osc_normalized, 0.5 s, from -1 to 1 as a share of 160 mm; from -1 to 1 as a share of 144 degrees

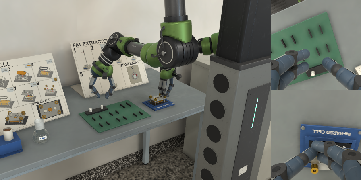R 355 -75 59, 0 1 -100, -17 98 1, 0, tips 0 -6 145, 12 2 144, -12 8 147. L 361 285 140, 0 0 -100, 45 89 1, 20, tips 0 19 145, 12 -18 147, -12 -18 147. Base. Camera -678 854 681, 75 -53 -40, -57 -82 2

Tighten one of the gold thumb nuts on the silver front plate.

[0.015, 0.039, 0.001, 0.001, -0.001, -0.338, 1.00, 0.000, 0.071, -0.051, 0.000, -0.054, -0.035, 0.000, -0.056, -0.037, 0.002, 0.001, -0.001, 0.000, 0.000, 0.000, 0.69, 0.000, 0.000, 0.000, 0.000, 0.000, 0.000, 0.000, 0.000, 0.000, 0.000, 0.000, 0.000]
